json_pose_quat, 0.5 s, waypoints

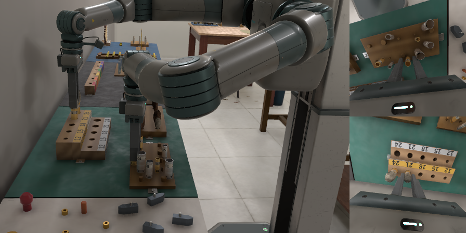R 701 -54 113, 1 0 -100, -1 100 0, 24. L 495 183 44, 1 0 -100, 8 100 0, 34. Base. Camera 489 1169 522, -10 -93 -34, -100 8 5
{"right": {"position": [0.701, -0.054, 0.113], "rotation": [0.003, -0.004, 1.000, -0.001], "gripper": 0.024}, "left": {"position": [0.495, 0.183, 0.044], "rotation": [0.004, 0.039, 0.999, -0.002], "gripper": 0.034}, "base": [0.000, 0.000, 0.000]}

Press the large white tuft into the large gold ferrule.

{"right": {"position": [0.702, -0.054, 0.110], "rotation": [0.000, -0.004, 1.000, -0.002], "gripper": 0.000}, "left": {"position": [0.499, 0.183, 0.042], "rotation": [0.002, 0.039, 0.999, -0.002]}}
